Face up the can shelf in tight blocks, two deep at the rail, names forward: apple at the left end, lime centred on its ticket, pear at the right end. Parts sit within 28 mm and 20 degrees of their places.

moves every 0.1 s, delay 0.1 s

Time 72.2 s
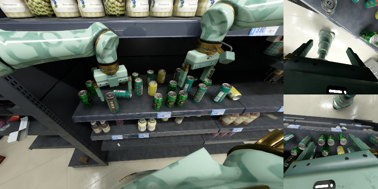C544 R554561335500600499407500463110e611496292 L471573327500600500593500538110e416515280 E479544

hold
B498500495
B494501481
B488502464
R502499497 B483504450
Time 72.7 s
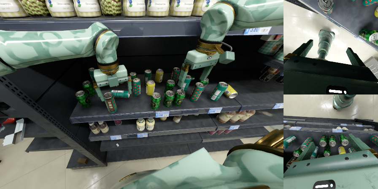C544 R554561335500600499407500463110e611496291 L471573326500600500593500538110e417515278 E479544

B480504441
B480504438
L499499498 B481504441
B483504450
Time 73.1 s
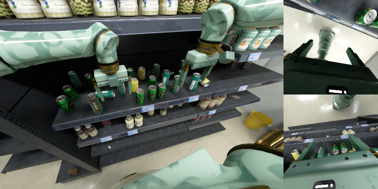C543 R553561335500600500407500463110e610496292 L471573327499600500593501538110e415515280 E479544

B488503463
B494501481
hold
hold
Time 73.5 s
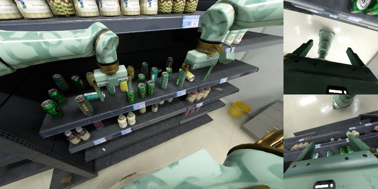C543 R553560335500600500407500463110e610496293 L471573327499600500593500538110e416515280 E479544

hold
hold
hold
L501499498
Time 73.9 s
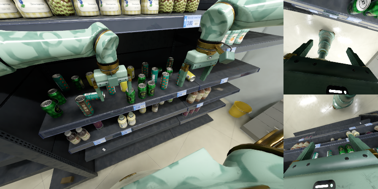C544 R554561335500600499407500463110e611496292 L471573326500600500593500538110e416515280 E479544

hold
hold
hold
hold
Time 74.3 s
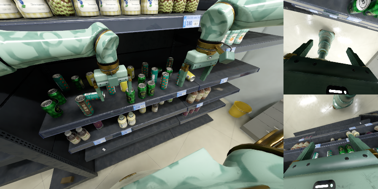C544 R554561335500600499407500463110e611496292 L471573326500600500593500538110e416515279 E479544

E510503
E534510
E561518
E576523
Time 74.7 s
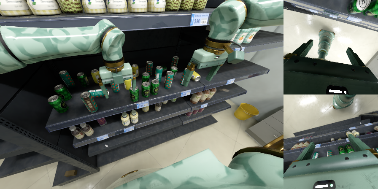C546 R565560329500600499404500474110e617495279 L482572330500600500596500527110e422515290 E486546

E570521
E546514
hold
hold
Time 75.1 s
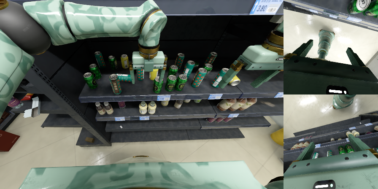C550 R587559312500600499400500497110e625494251 L507571332500600500600500503110e439513308 E500550

hold
hold
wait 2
R508504494496509503480 L492494492495494496480
R517509488492519506500 L484489484490487492500
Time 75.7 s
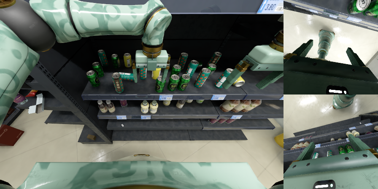C550 R588559310499600499400499500109e626495249 L507570332500600499600500503110e437514308 E500550

R523513484489528509500 L475483477484482489500
R527516481487536511500 L466479471480478487500
R527519478485541513500 L457477468477476487500
R524522478484543515500 L451478467476475489500
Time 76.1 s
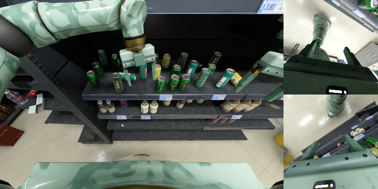C550 R600567302476596484417488554090e634508241 L492562319525593475591486539090e412520305 E500550

R517525482484544516500e508521476 L448482466476477492500
R511527487485543517500e502508479 L447488464476480494500
R505529494486542517500e501505484 L448494463476484495500
R499530501487541517500 L452498463476486495500
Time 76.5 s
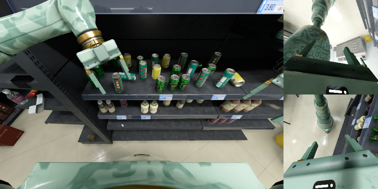C550 R606579297443582491472491595090e636514232 L470556304546577457572495569090e386530289 E500550

R493531510488540517500 L459501464476488494500
R488532518489540518500 L465502465476490492500
R484531525489541519500 L472502468476490489500
R481528532488542519500 L478501473477489485500
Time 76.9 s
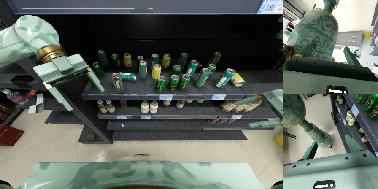C550 R602591302426566515526507596090e638520231 L456557290562556444561511579090e370538268 E500550

R480526537486542519500 L483501482479487482500
R480524540486543519500 L486501491482483480500
R482521540485543518500 L489502503485477479500
R487519535484540517500 L490504513488473480500
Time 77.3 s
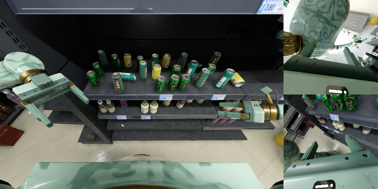C550 R593603319431553550572540557090e639530236 L449558284585518451546519587090e363540247 E500550

R492513523488529511500 L492505515493478487500
R496507512493518506500 L494505513497485494500
R498504508495512504500 L495505511498488497500
R499504507495510503500 L495505511498489498500
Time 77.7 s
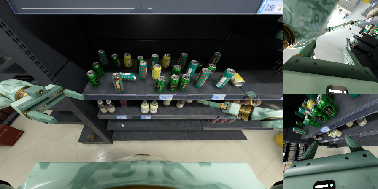C550 R590609327447553566579558517090e640535238 L445560290598499479521521595090e362538239 E500550

R499504507495511503500 L495504511498489497500
R498504507495511503500 L494504511498489497500
R498505506495512504500 L493506512497488497500
R500509505490519504500 L484515525495476499500
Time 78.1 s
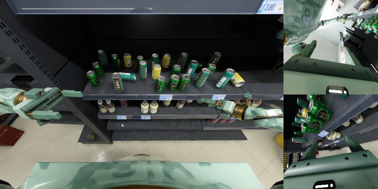C550 R589611330455557569578563499090e639537240 L443562295600494496506524597090e362537235 E500550

R503512504485528505500 L471527541492462502500
R506511498483530503500 L458537548489456506500
R509509491482527499500 L448544548485455510500e501494481
R512505484481522496500 L441548541479457513500e502495481
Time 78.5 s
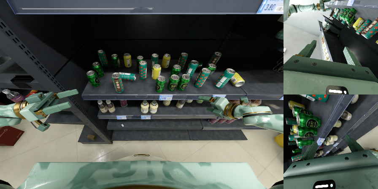C550 R591616331480571568566561456090e639541243 L428575313587502550453535581090e362533227 E500550

R515499479482518493500 L437549533474458514500
R518492476483512491500 L439546521469461512500
R520486475483507490500 L444540508465464509500
R521481474483502490500 L453529495464466507500e501489496
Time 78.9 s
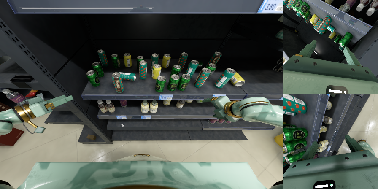C550 R598614321504587549557538427090e639538242 L401595324542543580413545521090e363531222 E500550

R522476474484497491500e501489488 L463517484463468505500e500489501
R522471474485493492500e501491482 L476503473462472504500e500490501
R521468475486490494500 L488490463463476504500
R518468476488489496500 L495479458468481506500
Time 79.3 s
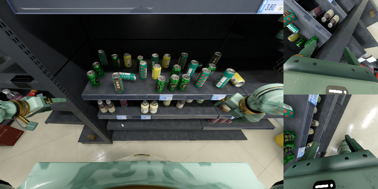C550 R607603310513595528565513425090e640534235 L387601316505584554415533458090e363526222 E500550

R515469478490488497500 L498471459473486508500
R511474484492489498500 L498472467479491508500
R507481489495492499500 L498478477486496507500
R504489495497496500500 L498487488493498504500
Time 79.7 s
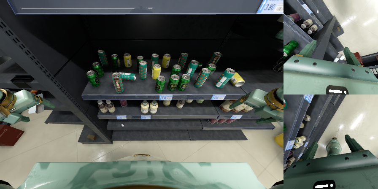C550 R613590301513598517577500436090e639530228 L386589299488598518424503435090e364523223 E500550

L499495496497499502500
hold
R500500500
hold
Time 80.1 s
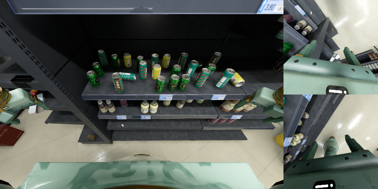C550 R613589301513598515578500437090e639530228 L386588297486598516425500434090e364523224 E500550

B502499500
B505496500
B509493500
B514491500
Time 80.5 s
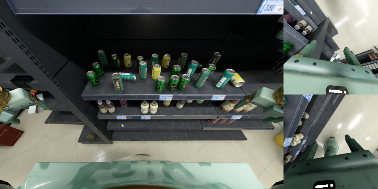C550 R613588301513598516578500437090e640530229 L386588298486598516425500434090e365523225 E500550

B518488500
B521485500
B525483501
B528481501
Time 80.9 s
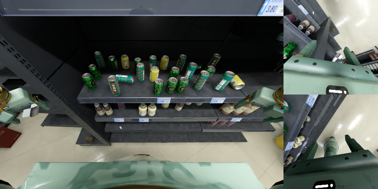C550 R613589301513598515578500437090e640530230 L386588297486598516425500434090e365523225 E500550

B530479500
B531478500
B533477500
B534477501
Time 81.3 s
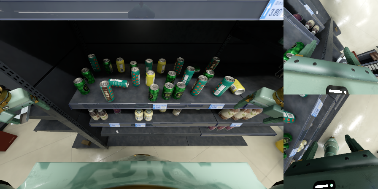C550 R613589301513598515578500437090e640530230 L386588297486598516425500434090e365523226 E500550

B534476501
B534476500
B533477500
B532478501
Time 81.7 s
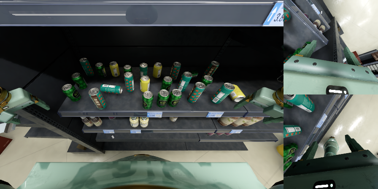C550 R613589301513598515578500437090e640530230 L386588297486598516425500434090e365523225 E500550

B530479501
B527481500
B524484500
B521486500
